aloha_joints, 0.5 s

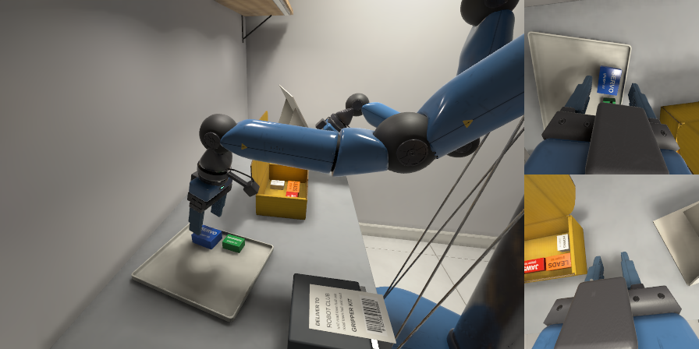R joints 13 -12 124 9 -72 -13, 491 -278 98, 67 0 -74, 0 -100 0, 34. L joints -4 41 54 4 -81 -14, 720 161 68, 25 -8 -97, -30 -95 0, 68. Torso joints 676. Base. Camera 502 624 423, 16 -89 -44, -98 -18 0
[-0.062, 0.716, 0.950, 0.065, -1.411, -0.241, 0.73, 0.234, -0.206, 2.171, 0.163, -1.249, -0.228, 0.37, 0.676, 0.000, 0.000, 0.000]

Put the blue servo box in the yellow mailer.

[-0.063, 0.746, 0.775, 0.066, -1.266, -0.243, 0.73, 0.234, -0.206, 2.171, 0.163, -1.249, -0.228, 0.37, 0.676, 0.000, 0.000, 0.000]
